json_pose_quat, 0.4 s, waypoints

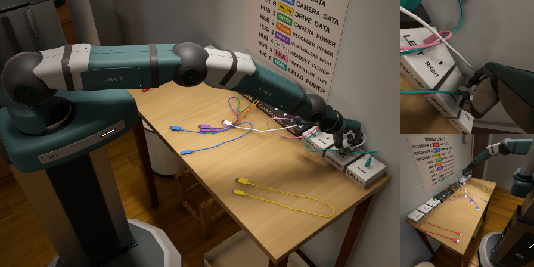R 409 718 48, 41 8 -91, -1 100 8, 2, tips 17 36 106, 18 59 108, 7 46 62. Base. Camera 859 -63 897, -63 38 -68, 55 83 -5
{"arm": {"position": [0.409, 0.718, 0.048], "rotation": [0.207, 0.003, 0.977, 0.042], "gripper": 0.002, "thumb": [0.017, 0.036, 0.106], "index": [0.018, 0.059, 0.108], "middle": [0.007, 0.046, 0.062]}, "base": [0.000, 0.000, 0.000]}

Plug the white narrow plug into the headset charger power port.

{"arm": {"position": [0.400, 0.717, 0.045], "rotation": [0.205, -0.002, 0.978, 0.039], "gripper": 0.000, "thumb": [0.020, 0.050, 0.099], "index": [0.021, 0.045, 0.100], "middle": [0.006, 0.045, 0.062]}}
